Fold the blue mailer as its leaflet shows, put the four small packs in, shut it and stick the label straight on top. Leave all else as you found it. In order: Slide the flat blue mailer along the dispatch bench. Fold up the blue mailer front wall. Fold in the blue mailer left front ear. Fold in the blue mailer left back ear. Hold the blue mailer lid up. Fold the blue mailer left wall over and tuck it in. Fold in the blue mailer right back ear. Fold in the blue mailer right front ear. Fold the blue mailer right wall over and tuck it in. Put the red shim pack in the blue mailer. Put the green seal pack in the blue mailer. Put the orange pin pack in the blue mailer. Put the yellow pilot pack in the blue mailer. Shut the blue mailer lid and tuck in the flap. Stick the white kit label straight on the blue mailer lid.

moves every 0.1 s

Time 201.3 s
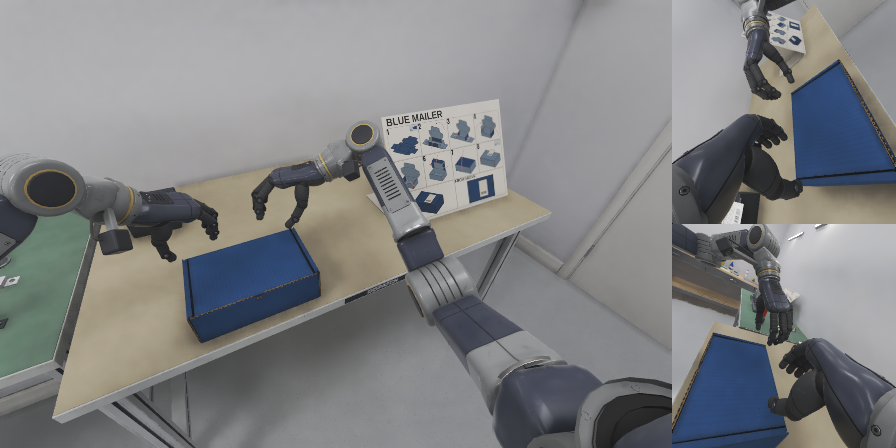C538 R466585364461589478408460501045t515517625i521577626m504577626r488577622l473579609e540589320 L429587346491598519431508428065t515494624i521415625m504413625r487412622l473412609e375562255

L470503516525520514500t500489500i500511500m500512500r500512500e495528482
L469504516525520515500t500490500i500505500m500505500r500511500l500506500e499531486
L470506515523520517500t500498500i500504500m500505500r500505500l500505500e502529491
L472507515520520520500t500498500m500503500r500503500l499504500e504522497
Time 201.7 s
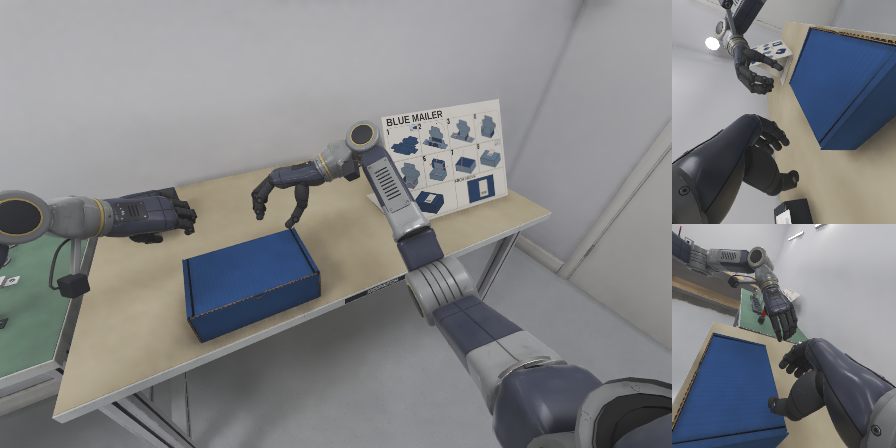C538 R466585364461589478408460501045t515517625i521577626m504577626r488577622l473579609e540589320 L415588355484580557411513457041t515481624i521426625m504425625r487426622l473421609e374575248

L475508514516519524500m500502500e504513502
L479510513513518527500t501489498i499505499m500503499e503506504
L482510511511516530500t500498500i500501500m500501500l500501500e502499506
L483510510509514531500t500491498i500505499m500503499e501495506
